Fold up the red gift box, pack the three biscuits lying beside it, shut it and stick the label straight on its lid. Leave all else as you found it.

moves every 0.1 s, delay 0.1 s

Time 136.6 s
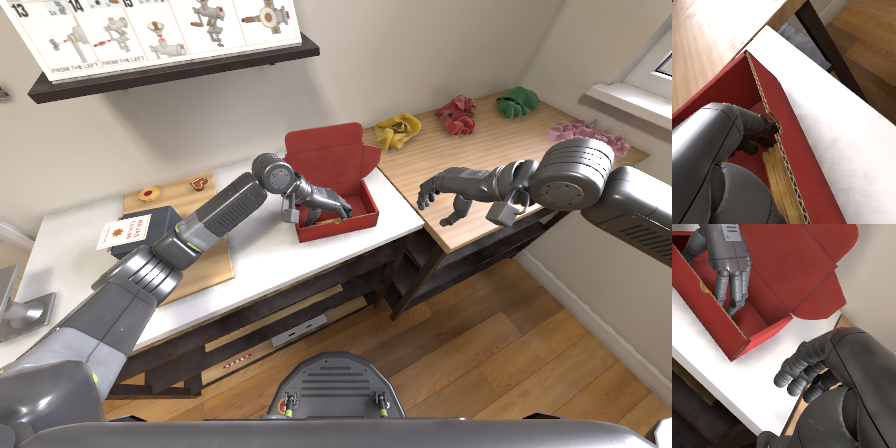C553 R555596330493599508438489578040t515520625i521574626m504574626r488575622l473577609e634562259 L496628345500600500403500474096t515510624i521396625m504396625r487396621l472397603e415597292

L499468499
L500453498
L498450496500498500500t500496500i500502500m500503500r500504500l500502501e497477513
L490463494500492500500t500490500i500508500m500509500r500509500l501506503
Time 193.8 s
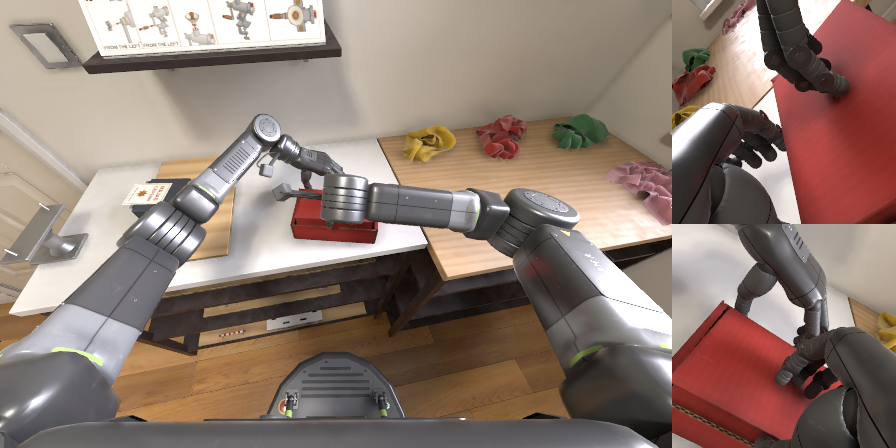C553 R499611342490599506508495600049t515517624i521576625m504586625r488579622l473576609e580576306 L494620371520598503402520504065t516493624i522413625m504413626r488413621l473411609e429582305

R500507495485500501500t500509499i500496500m500490500l500499500
R499507497485500501500t499494501i500505501m500497501r500501500l500506500
R499506497489500501500m500499501l500506500 Li499501500
R500502498
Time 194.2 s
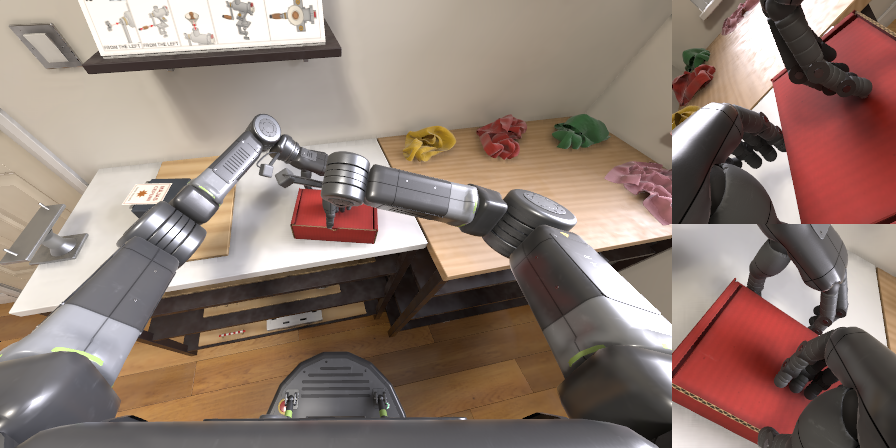C553 R499613340489599488508513599045t515518625i521578625m504578625r488579622l473581610e579576306 L494620371520598503402520504065t515494624i521413626m504413626r488413621l473411609e429582305

hold
hold
R500494498 L501497504
R501486498500500500500t500504500i500497500m500498501r500497500l500498500e501491503 L498494509
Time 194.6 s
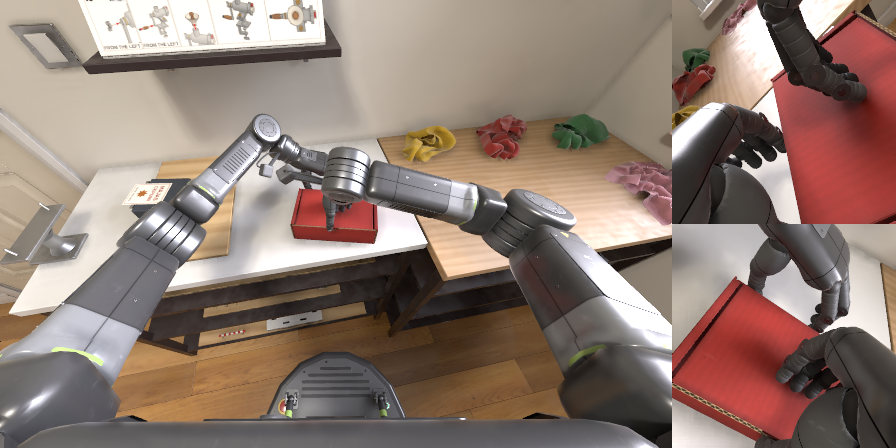C553 R499613340489599488508513599049t515515625i521579626m504579625r488580622l473582609e579576306 L494620371520598503402520504065t515494624i521413626m504413626r488413621l473411609e429582305

R505483499503498500500t500502500i500498500m500498500r500495500l500496500 L481488510
R511486498505497498500t501513498i500494499m500497499l500495500 L463484509500499500500
R514488497507496497500t500502500i500498500m500497500r500498500l500499500 L454483505500495500500
R514489497507495497500t501509499i500495500m500497500r500499500l500499500 L456485499499490501500t500497500i500502500m500503500r500503500l500501500
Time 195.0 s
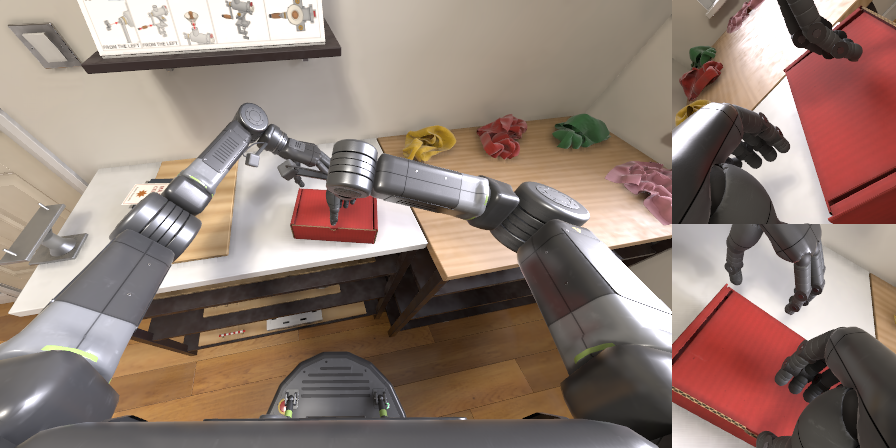C553 R502607340492599493504507600037t515523624i521575625m504576625r488575622l473578609e582572306 L482615376521598503402521502065t515493624i521413626m504413626r488413621l473411609e425578305

R514489498507495498500t500496500i500499500 L460488493498485502500t500492500i500507500m500508500r500509500l500507500
R514489498507496498500 L464490489498482502500t500488500i500511500m500512500r500512500l500510500
R515490498507496497500i500501500 L465491485498481502500t500499500i500502500m500501500r500505500l500505500e456505476
R515491498507496497500 L466491483498482502500t501489499i500505499m500503499r500504500l499505500e458501474
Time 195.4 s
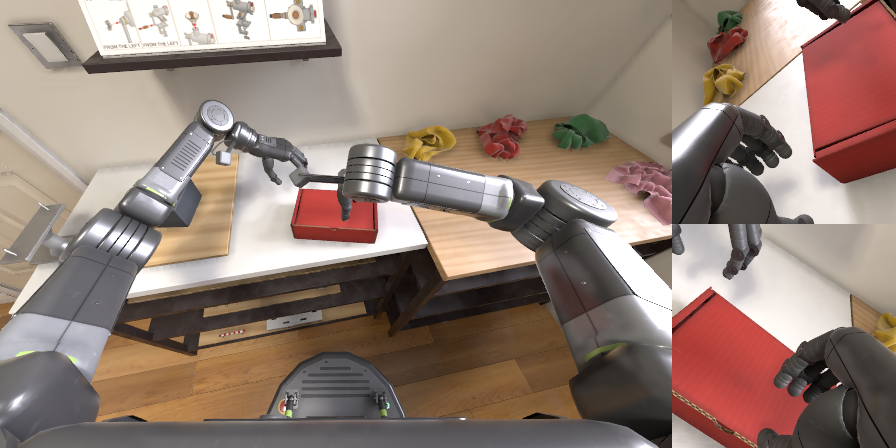C553 R508603340495600502499498600038t515520624i521573625m504574625r488575622l473577609e587570305 L468611373517598505403518481048t515485625i521422626m504422626r488423622l473420609e412580299

R515491497507495498500 L467490481498482502500t500499500i500503500m500503500l500501500
R515491497507495498500 L468489479498482502500t500496500i500505500m500505500r500504500l500503500
R517491497506495498500 L466485474498483502500t500498500i500505500m500505500r500503500l500504500
R519492497506494499500 L465482469499485501500t500490498i500505499m500502499
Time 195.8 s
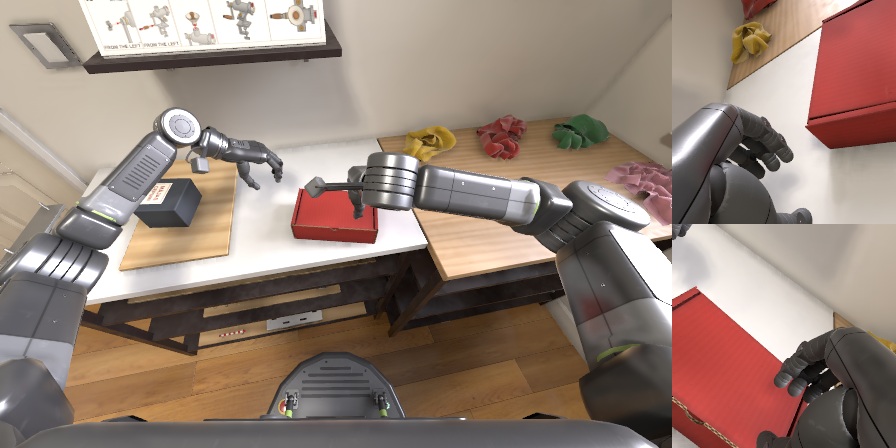C553 R514600339498599511492488599040t515519624i521574625m504574625r488575622l473577609e594569303 L454607365513599507411514456041t515481624i521425626m504425626r488426622l473422610e395580288

R522493497505493500500 L467480464500486500500t502477494i500511497m500506498
R524494496504493501500e530493481 L471479460500486500500t500499500i500501500m500501500
R525495495503492501500 L474477458500486500500t499507502i500497501
R525496495503492501500 L477477457499486500500t499512503
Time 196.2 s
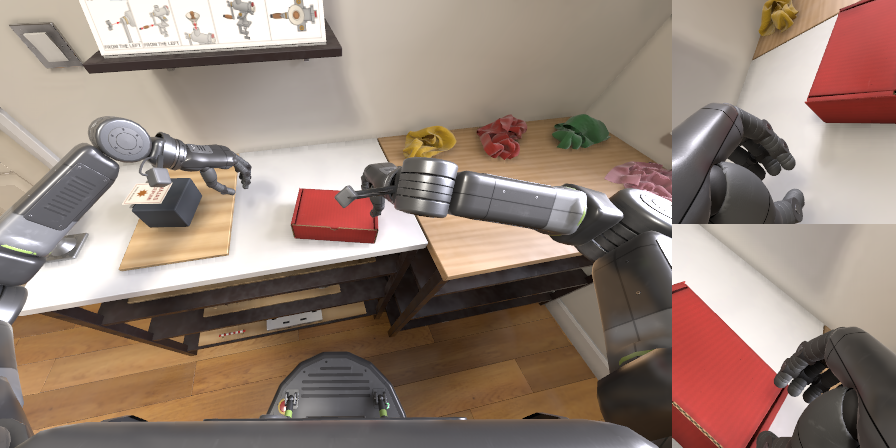C553 R523597338496598518482482597040t515519624i521574625m504574625r488575622l473577609e606566296 L440599351511599509422514439024t516470622i521432624m504429625r488427622l473425610e379576271

R525496496504492501500 L478477457499487500500
R525497496504492501500 L478477456499487500500
R525497495504492501500 L476476457500486500500
R524496495503493501500 L478478460500487500500
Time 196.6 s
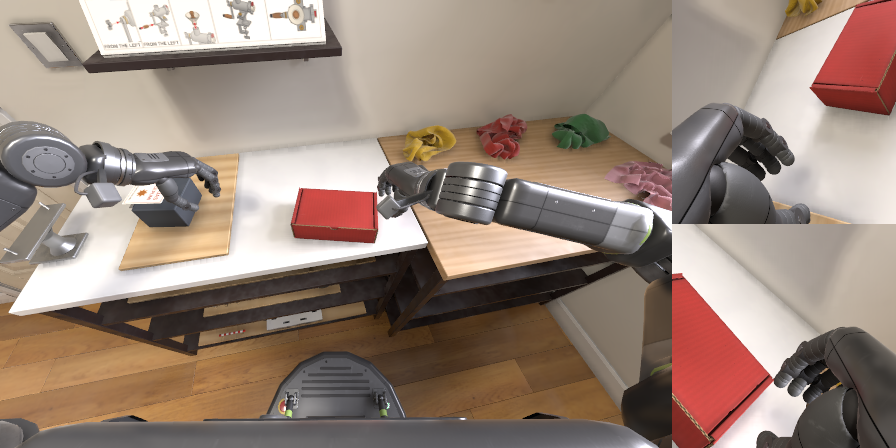C553 R534595337493597523470476592040t515519624i521574625m504574625r488575622l473577609e621564282 L429588331509599511438514423035t515478624i521428625m504428625r488427622l473425610e366558245

R516497497502496501500 L486485474499492500500
R507499499 L495494489
hold
L499501503500500500500
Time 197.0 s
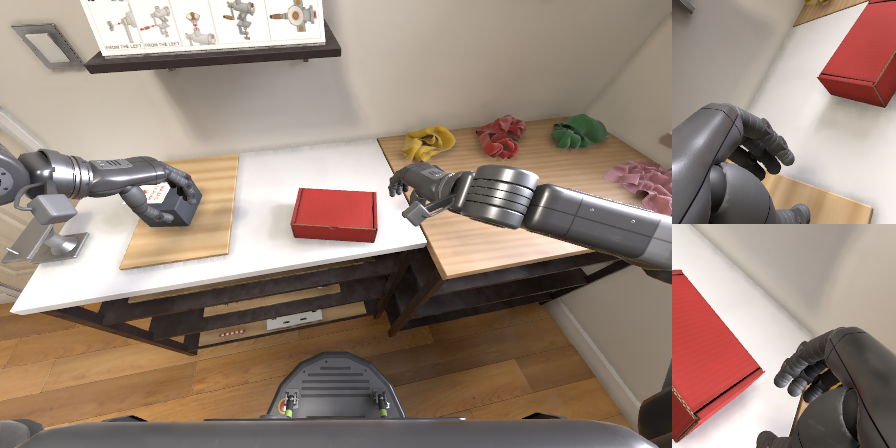C553 R538595337491597525466474590040t515519624i521574625m504574625r488575622l473577609e625563277 L425585325508599511444514419035t515478624i521428625m504428625r488427622l473425610e364548236

hold
hold
B500503503
B499511512
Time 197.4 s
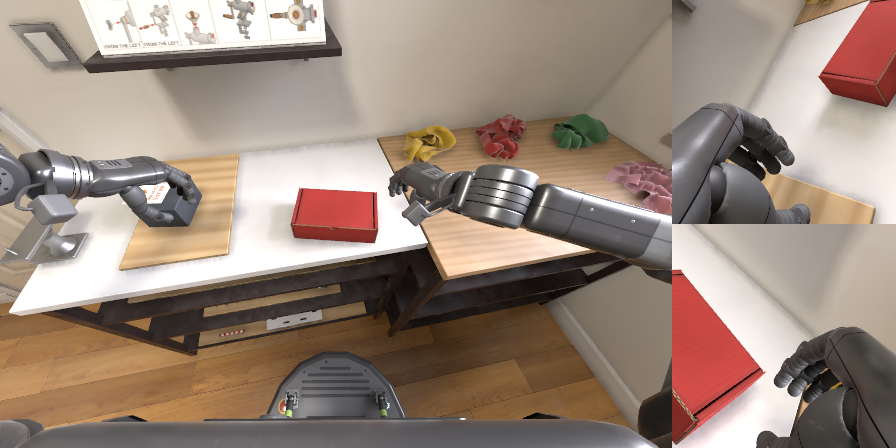C553 R538595337491597524467474591040t515519624i521574625m504574625r488575622l473577609e625563277 L425585325508599512444514419035t515478624i521428625m504428625r488427622l473425610e364548236

B497522526
L496500499 B495533540
B493543551
B491551560
